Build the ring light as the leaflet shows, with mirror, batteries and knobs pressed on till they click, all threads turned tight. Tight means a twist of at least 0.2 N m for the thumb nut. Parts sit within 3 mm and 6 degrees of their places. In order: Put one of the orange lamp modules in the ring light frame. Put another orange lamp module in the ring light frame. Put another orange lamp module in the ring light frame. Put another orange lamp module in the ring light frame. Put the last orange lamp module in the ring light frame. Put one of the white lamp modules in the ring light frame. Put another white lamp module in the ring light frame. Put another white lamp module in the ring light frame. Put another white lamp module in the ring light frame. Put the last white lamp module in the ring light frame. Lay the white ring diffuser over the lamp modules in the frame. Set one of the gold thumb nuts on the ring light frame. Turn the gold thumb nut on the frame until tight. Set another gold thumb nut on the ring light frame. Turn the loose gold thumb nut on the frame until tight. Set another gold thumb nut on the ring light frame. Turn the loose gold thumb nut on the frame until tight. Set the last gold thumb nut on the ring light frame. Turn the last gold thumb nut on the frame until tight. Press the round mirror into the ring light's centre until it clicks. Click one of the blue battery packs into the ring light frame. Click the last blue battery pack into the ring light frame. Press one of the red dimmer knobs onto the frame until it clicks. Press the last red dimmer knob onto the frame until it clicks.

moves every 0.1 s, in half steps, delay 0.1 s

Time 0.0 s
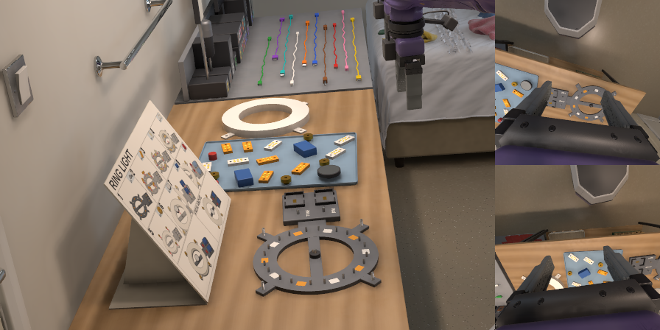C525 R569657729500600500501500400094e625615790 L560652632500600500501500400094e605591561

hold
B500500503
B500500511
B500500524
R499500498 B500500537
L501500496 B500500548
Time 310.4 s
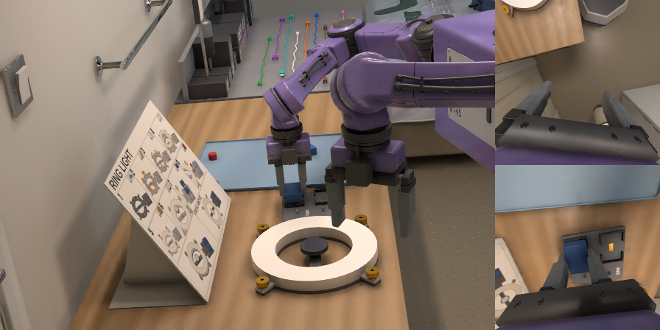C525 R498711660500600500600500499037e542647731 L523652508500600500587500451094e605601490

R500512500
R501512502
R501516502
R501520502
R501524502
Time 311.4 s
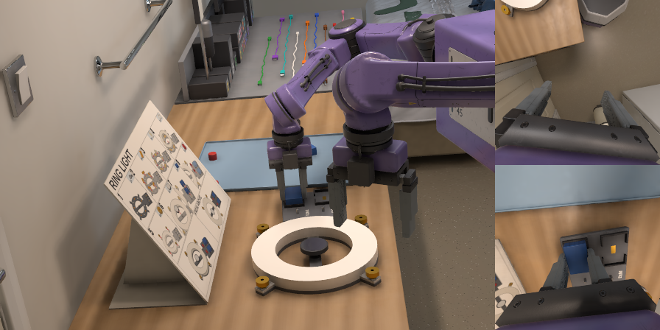C525 R498713659499600500600501499037e542648730 L524652508500600500587500451094e605601490

hold
R501534502
hold
R496504501500500500500
R498504501499500498500
hold
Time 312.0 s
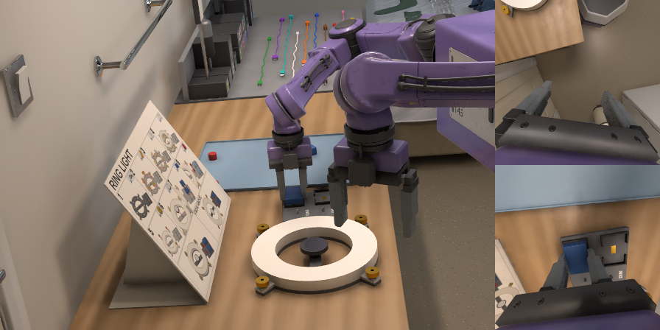C525 R498713659499600500600501499037e542648730 L524652508500600500587500451094e605601490

L498500501
hold
hold
R500500500
R500498500
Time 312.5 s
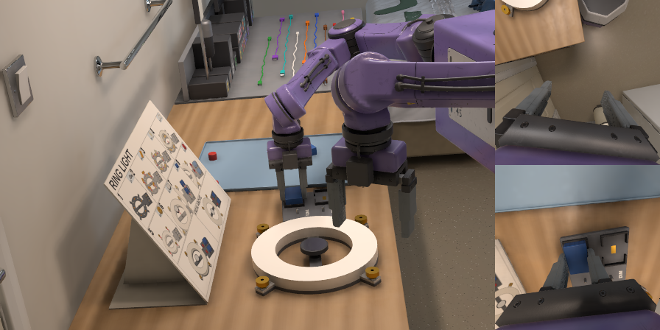C525 R498713659499600500600501499037e542648731 L523652508500600500587500451094e605601490

hold
hold
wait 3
R502498499499500498510
hold
hold
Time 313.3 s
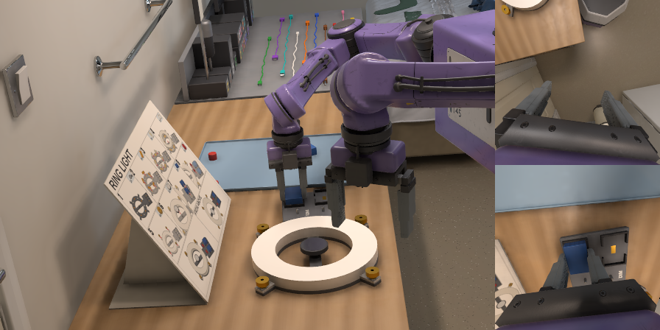C525 R498713659499600500600501499047e542648731 L523652508500600500587500451094e605601490

hold
R501490502500498500500
R501468504
R504458524500494500500
R510464562500488500500
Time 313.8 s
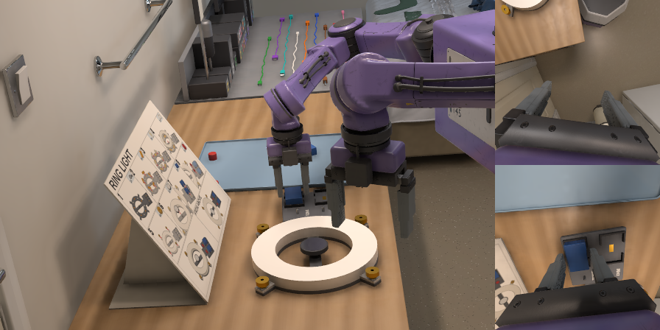C525 R498710660500600500600500500047e543647731 L523652508500600500587500451094e605601490

R515480598500482500500
R520492620500478500500
R522498627502476499507
R521500630502476499500
R521500630502476499500
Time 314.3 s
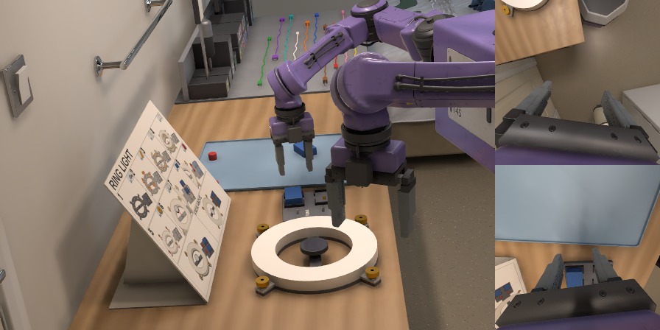C525 R502706681499600500599501514054e558639740 L523652508500600500587500451094e605601490

R521500630500476500500e595452520
R521500632500478500500
R521500632500478500500
R520500628502478499500
R519500624502476499500
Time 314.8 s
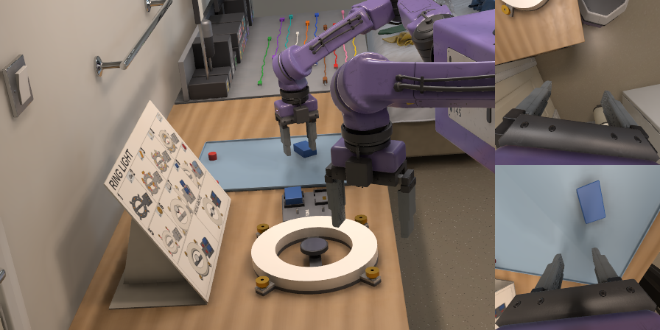C525 R506706709500600499595501530054e578630744 L523652508500600500587500451094e605601490

R519502610502480499500
R514506588500484500500
R510510558500490500500
R505514530500494500500
R502514512
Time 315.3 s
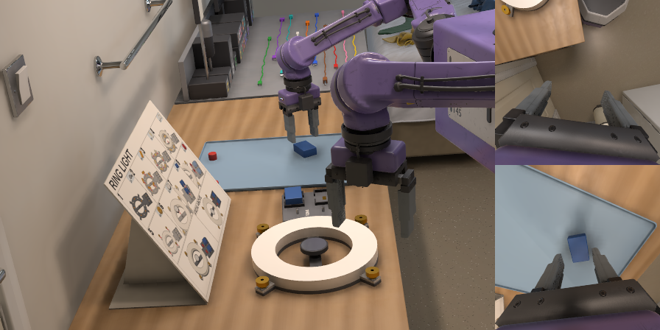C525 R509708729500600499591500542054e587627744 L523652508500600500587500451094e605601490

R501510502
R500506500
hold
hold
hold
R501512497
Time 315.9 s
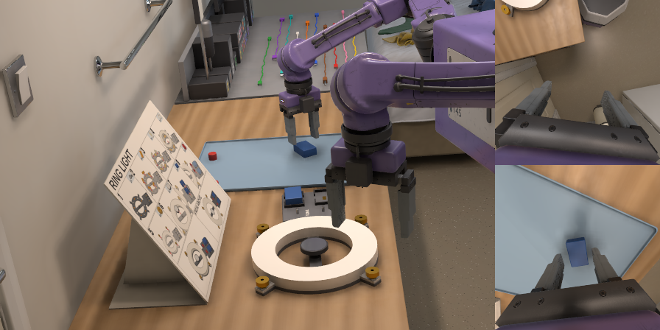C525 R509709730500600500591500542054e588627744 L523652508500600500587500451094e605601490

R503524497
R503534497
R502534499
R500524500
R500512500
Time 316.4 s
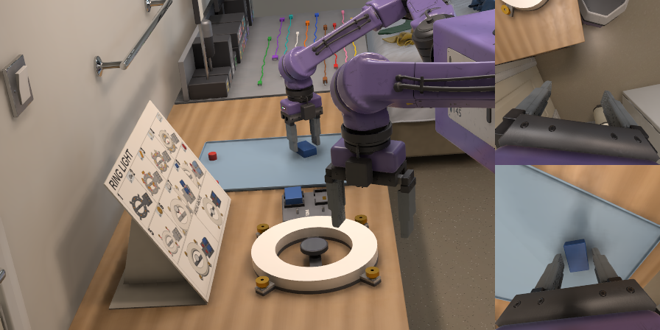C525 R509715729500600500591500542054e586628745 L523652508500600500587500451094e605601490

hold
R500500500500500500474
hold
hold
hold
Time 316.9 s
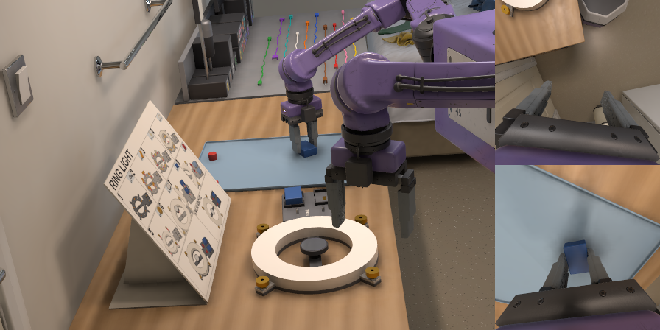C525 R509715729500600500591500542037e586628745 L523652508500600500587500451094e605601490

R500496500
R500478500
R502456493500504500500
R503440463500510500500
R506440427500516500500
R508458394500520500500
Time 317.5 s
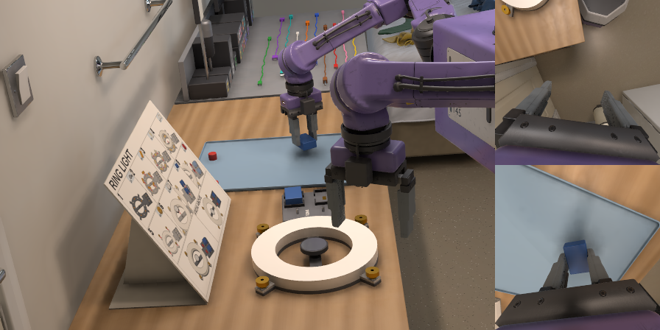C525 R510708726500600500592501539037e588627744 L523652508500600500587500451094e605601490

R511478377500522500500
R510494367499522498500
R511498364499522498500
R511500364499524498500
R511500364498524501500
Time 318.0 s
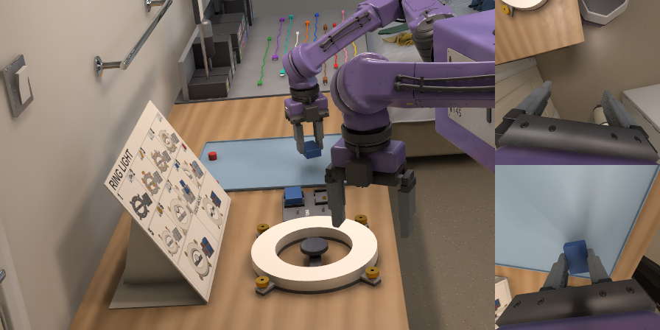C525 R512704700500600500597500524037e581628745 L523652508500600500587500451094e605601490

R511500364498524501500
R511500366498522501500
R510502369500522500500
R511504377500522500500
R507512399500520500500
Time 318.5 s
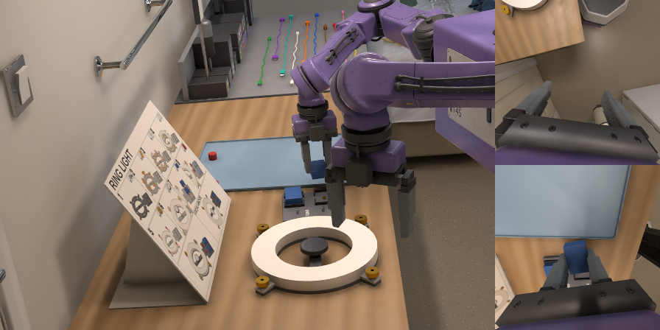C525 R514705671500600500600500508037e562637742 L523652508500600500587500451094e605601490

R506520429498514501500e441540468
R504522461498508501500
R503520482
R501514496500502500500
R500508500
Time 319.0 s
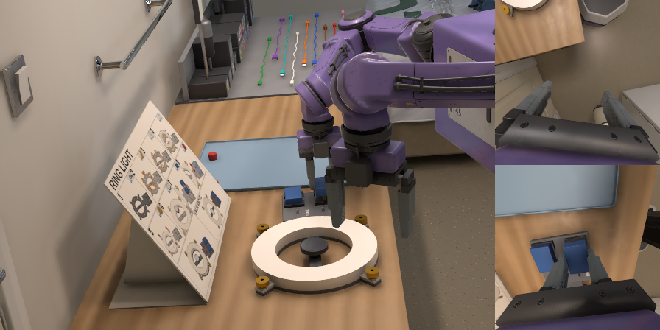C525 R515709659500600500600500499037e550645736 L523652508500600500587500451094e605601490

hold
hold
hold
R501502502
R501504504
R501508504
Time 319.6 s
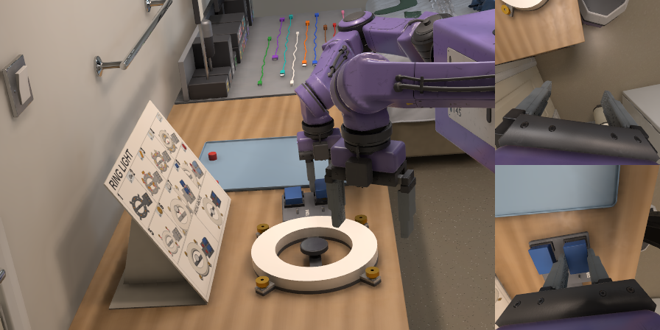C525 R515710659500600500600500499037e549645735 L523652508500600500587500451094e605601490

R501510504
R501512502
R500512500
R500512500
R500516500
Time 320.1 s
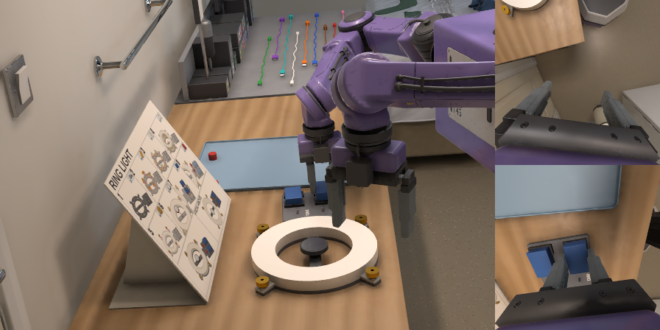C525 R515711660499600501600501499037e550645736 L523652508500600500587500451094e605601490

R500520500
R500526500
R500530500
R500534500
R501532502497500499500
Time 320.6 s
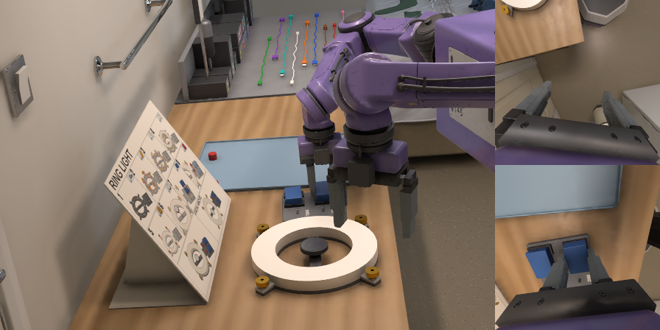C525 R515712659499600502600501499038e549646735 L524652508500600500587500451094e605601490

R497502503500500500500
R499502503499500498500
hold
hold
hold
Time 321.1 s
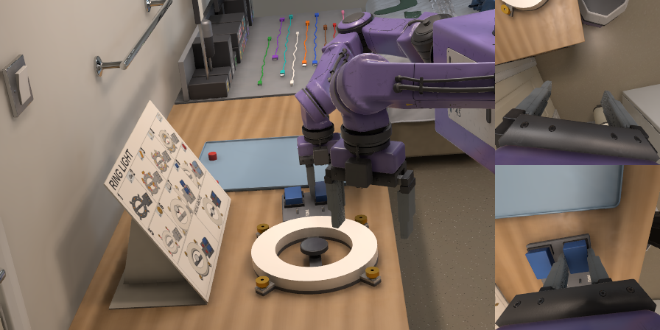C525 R515712660500600501600500499037e549646735 L523652508500600500587500451094e605601490

R501502502500500500500
hold
R501500502498500501500
R500498500
hold
